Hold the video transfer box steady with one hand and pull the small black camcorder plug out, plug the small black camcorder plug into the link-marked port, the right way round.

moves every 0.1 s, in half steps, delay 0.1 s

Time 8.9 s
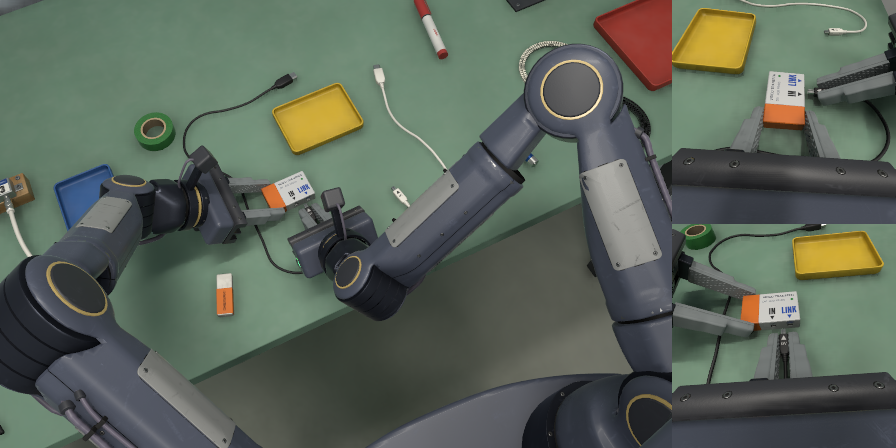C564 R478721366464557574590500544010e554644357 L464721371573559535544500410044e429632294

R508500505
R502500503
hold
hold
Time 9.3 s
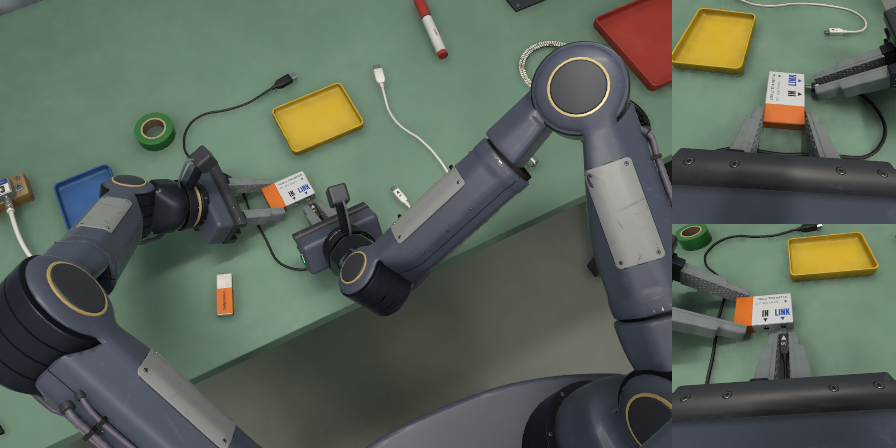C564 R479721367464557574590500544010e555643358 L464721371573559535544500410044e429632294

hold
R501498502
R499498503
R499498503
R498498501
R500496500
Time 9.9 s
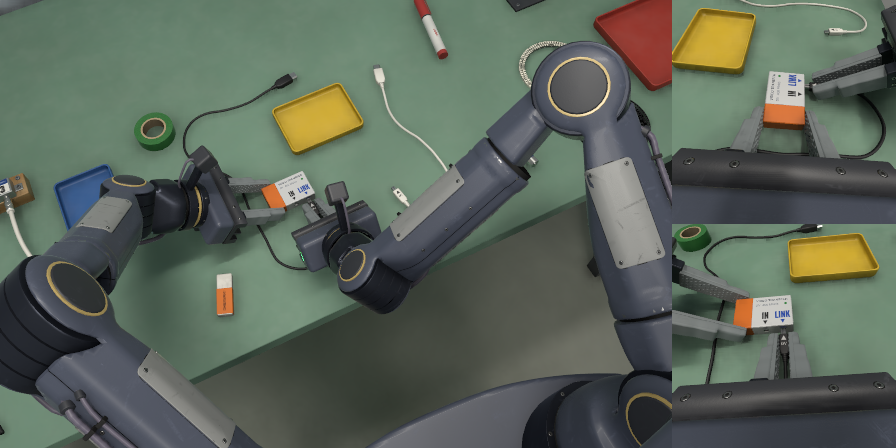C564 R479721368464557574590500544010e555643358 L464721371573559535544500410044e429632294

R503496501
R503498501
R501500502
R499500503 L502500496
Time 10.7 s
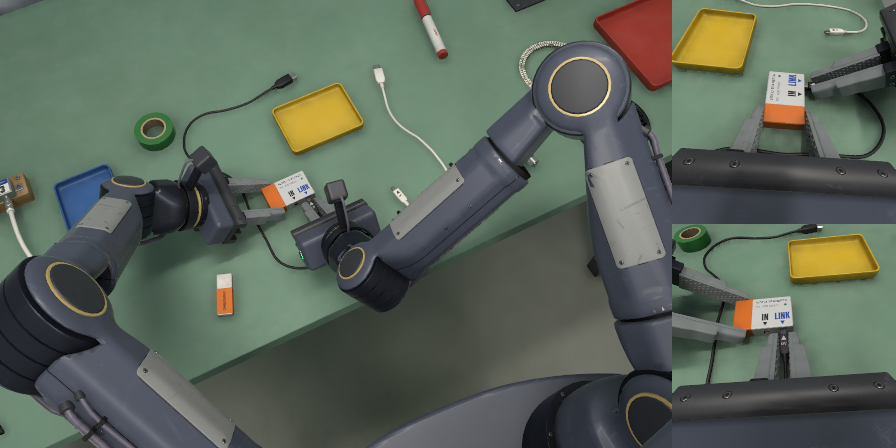C564 R479721368464557573590500544010e556643358 L464721371573559536544500410044e429632293

R497498507 L505498492498506501500
R496498509 L508500490499506498500
R496498512 L510500489499508498500
R497498514 L512500488497510499500
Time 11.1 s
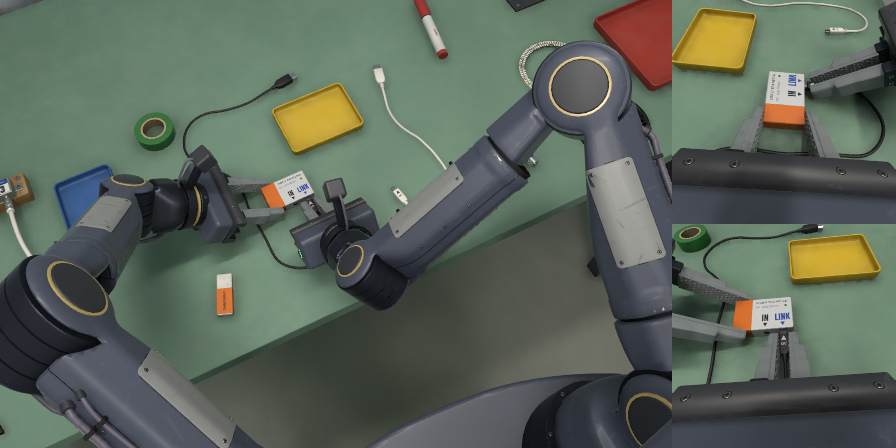C564 R478721369464558573590500544010e556643358 L464721371572559536544500410044e429632293

R497498514
R497498514 L513500487496510498500
hold
R497498511 L512500488
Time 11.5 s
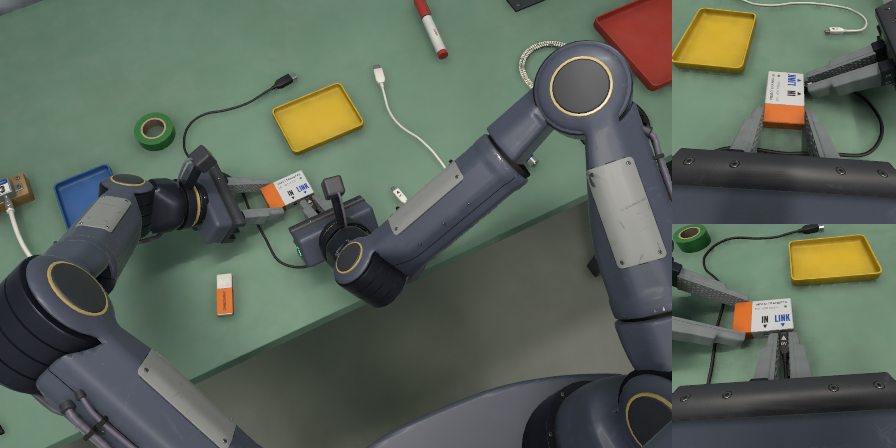C564 R478721369464558573590500544010e556643358 L464721371572559535544500410044e429632294

R499498505 L509500492499504498500
R501498502 L506500494500502500500
R502498499 L503500498500500500500
R503498498 L503500501500498500500
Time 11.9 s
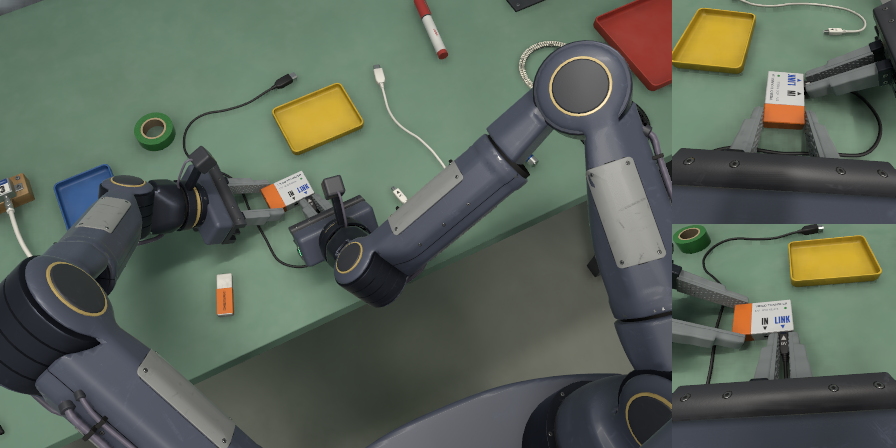C564 R478721370464558573590500544010e556643358 L464721371573559535544500410044e429632294

R502498496
L500498500
hold
L500498500501498502500
hold
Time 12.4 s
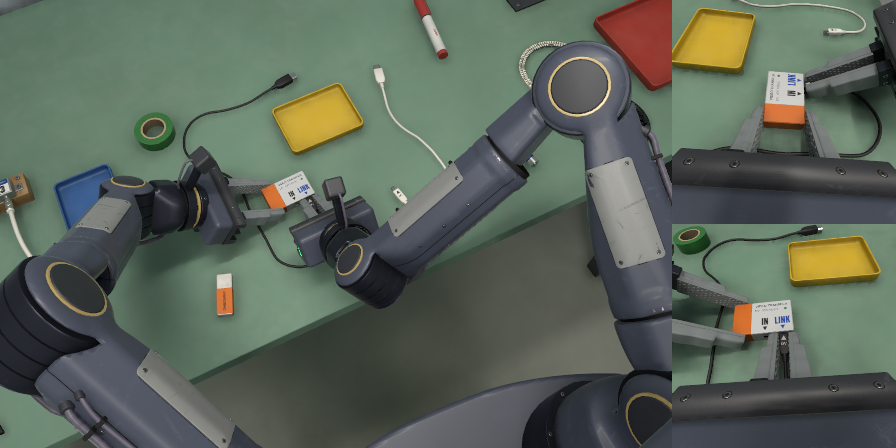C564 R478721370464557574590500544010e556643358 L464721371573559535544499410044e429632294

hold
R502498496500500500510 L501500502500498500518
R502498496500500500509
hold
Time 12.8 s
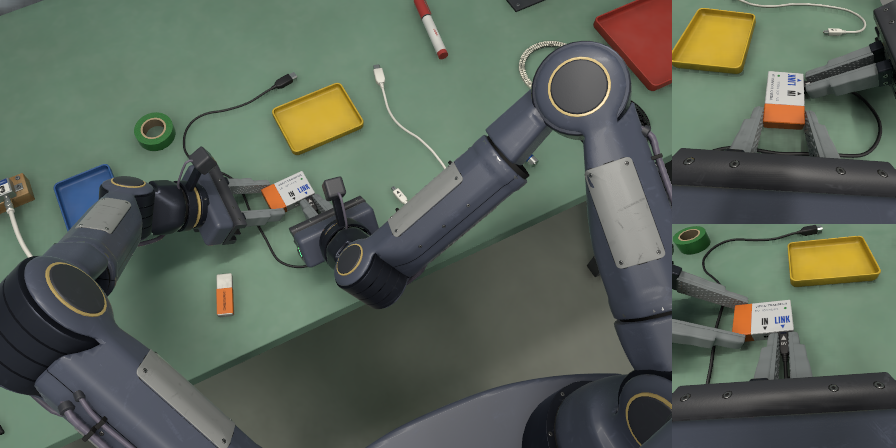C564 R478721370464557574590500544010e556643358 L464721371573559535544500410044e429632293

hold
hold
hold
L502496499
R504494495 L498492497
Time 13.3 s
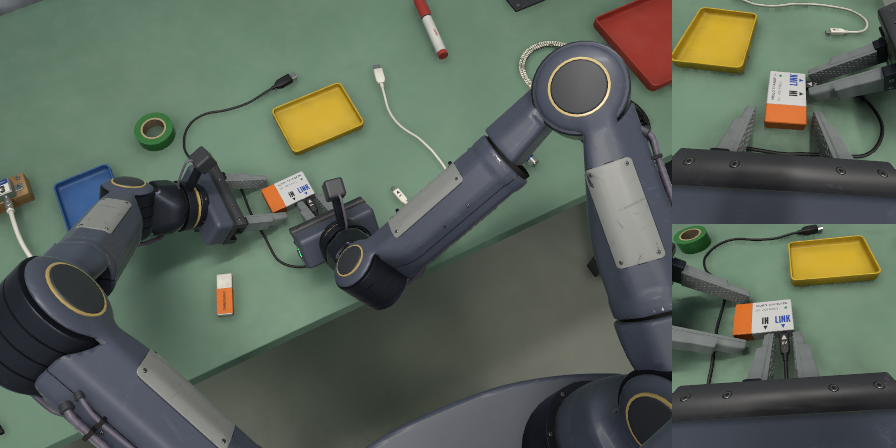C564 R478721369464557574590500544019e556643358 L464721371573559536545500411062e429632293

R506486491 L494486494
R510474482 L485476491
R515464475500500500511 L477464486
R519450465 L470448481
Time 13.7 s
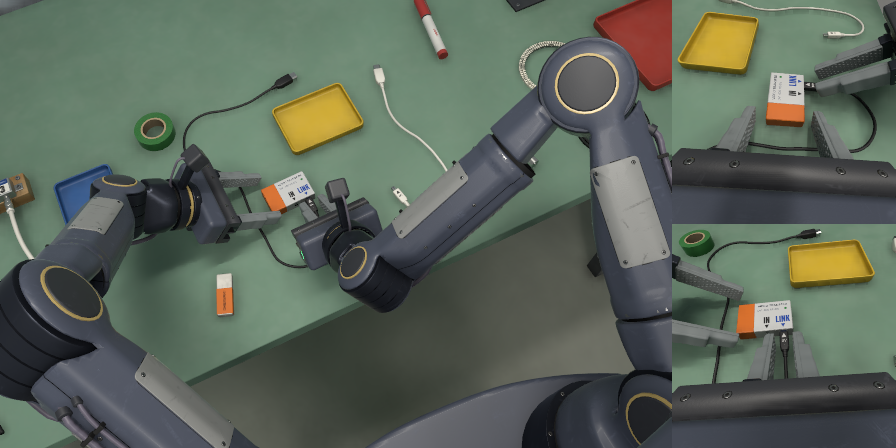C564 R479717367464557573590500544019e556641357 L462717370573559536545500411062e429630292

R521436461502500499526e518458484 L463436478
R522426456e524450481 L458426477
R524424455500500500540e525448475 L459424478
R519440465500502500531 L471440483
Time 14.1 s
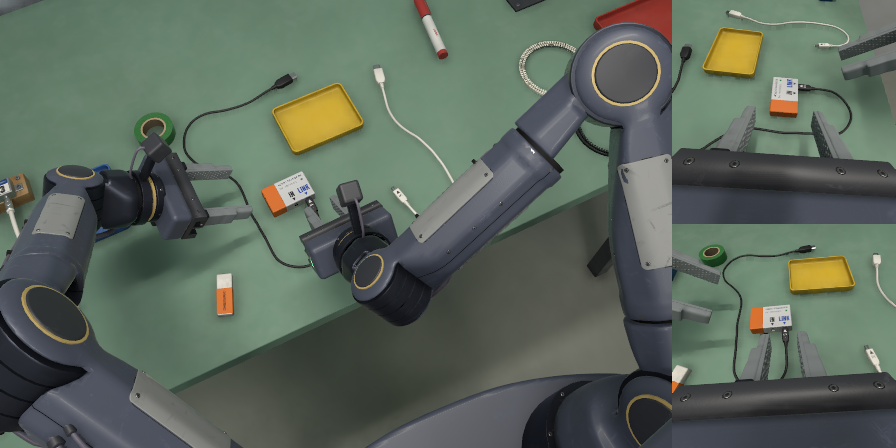C564 R484703358464557574590500544036e560632353 L453703366572559536545500411062e430623285

R514460477 L478460487
R507480489500500500500 L490480495
hold
hold
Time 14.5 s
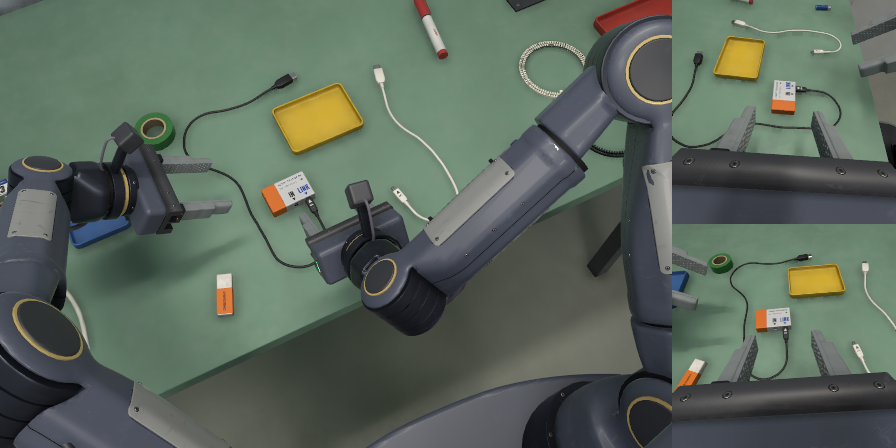C564 R486696354464557574590500544060e563625349 L449696364572559536545500411062e431619281

hold
hold
hold
hold
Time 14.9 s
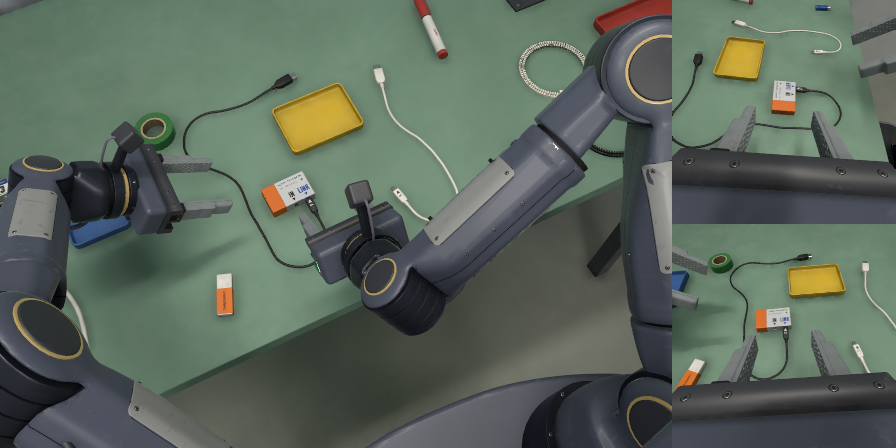C564 R486696354464557574590500544060e563625349 L449696364572559536545500411062e431619281

hold
hold
hold
hold
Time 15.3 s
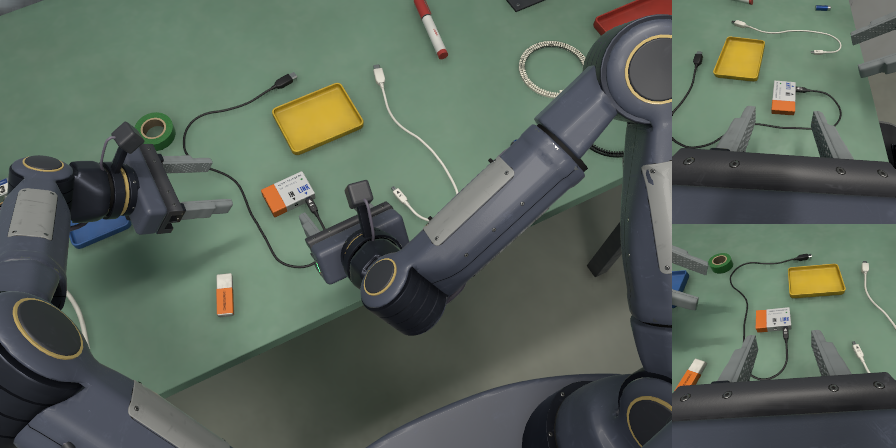C564 R486696354464557574590500544060e563625350 L449696364572559536545500411062e431619281

done
